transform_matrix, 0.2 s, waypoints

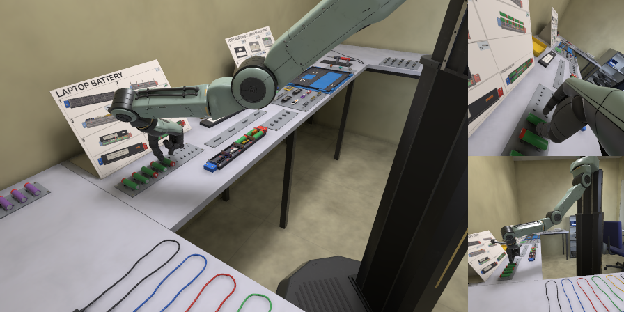R 605 -328 805, 5 -8 -100, -74 -67 2, 9, tips 19 36 149, 21 76 150, 8 52 89, -13 48 80. Base. Camera 509 555 1334, -13 -84 -54, -99 16 -2
matrix: 0.668 -0.742 0.049 0.605 -0.738 -0.670 -0.077 -0.328 0.090 0.015 -0.996 0.805; gripper: 0.009; thumb: 0.019 0.036 0.149; index: 0.021 0.076 0.150; middle: 0.008 0.052 0.089; ring: -0.013 0.048 0.080
base: 0.000 0.000 0.000

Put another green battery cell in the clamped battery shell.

matrix: 0.671 -0.740 0.052 0.605 -0.736 -0.673 -0.074 -0.328 0.090 0.011 -0.996 0.805; middle: 0.008 0.053 0.089; ring: -0.013 0.048 0.079
base: 0.000 0.000 -0.001
